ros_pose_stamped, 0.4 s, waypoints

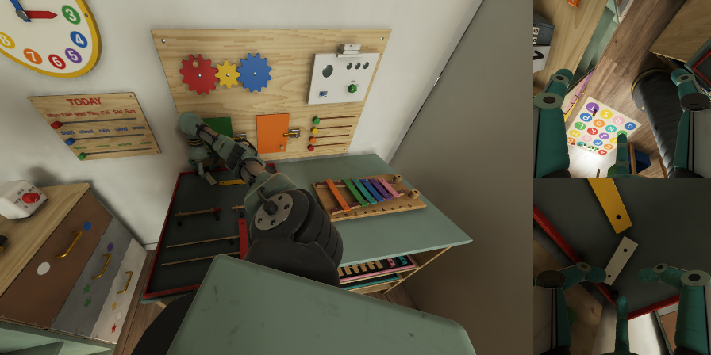R 492 -623 60, 0 0 -100, 58 82 0, 48, tips 0 -32 133, 27 16 132, -27 16 133. L 578 117 292, 0 0 -100, 0 -100 0, 142, tips 0 82 147, 71 -41 147, -71 -41 147. Base. Head -75 41. Camera 48 -83 592, 20 -72 -66, -96 -27 0
right_pose: {position: {x: 0.4917, y: -0.6231, z: 0.0601}, orientation: {x: -0.303, y: -0.953, z: -0.001, w: 0.000}}
right_gripper: {position: 0.0476}
right_thumb: {thumb_x: 0.0000, thumb_y: -0.0322, thumb_z: 0.1325}
right_index: {index_x: 0.0273, index_y: 0.0159, index_z: 0.1321}
right_middle: {middle_x: -0.0273, middle_y: 0.0158, middle_z: 0.1326}
left_pose: {position: {x: 0.5776, y: 0.1166, z: 0.2916}, orientation: {x: -1.000, y: 0.000, z: 0.001, w: 0.001}}
left_gripper: {position: 0.1421}
left_thumb: {thumb_x: 0.0000, thumb_y: 0.0820, thumb_z: 0.1466}
left_index: {index_x: 0.0711, index_y: -0.0410, index_z: 0.1465}
left_middle: {middle_x: -0.0711, middle_y: -0.0410, middle_z: 0.1465}
base: {forward: 0.0000, left: 0.0000, turn_left: 0.000}
head: {pan: -1.301, tilt: 0.723}

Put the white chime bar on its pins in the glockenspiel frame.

right_pose: {position: {x: 0.4919, y: -0.6256, z: 0.0052}, orientation: {x: -0.303, y: -0.953, z: -0.001, w: 0.000}}
right_gripper: {position: 0.0481}
right_thumb: {thumb_x: 0.0000, thumb_y: -0.0319, thumb_z: 0.1332}
right_index: {index_x: 0.0276, index_y: 0.0161, index_z: 0.1322}
right_middle: {middle_x: -0.0278, middle_y: 0.0158, middle_z: 0.1321}
left_pose: {position: {x: 0.5773, y: 0.1163, z: 0.2915}, orientation: {x: -1.000, y: 0.000, z: 0.000, w: 0.001}}
base: {forward: 0.0004, left: 0.0001, turn_left: 0.001}
head: {pan: -1.299, tilt: 0.724}
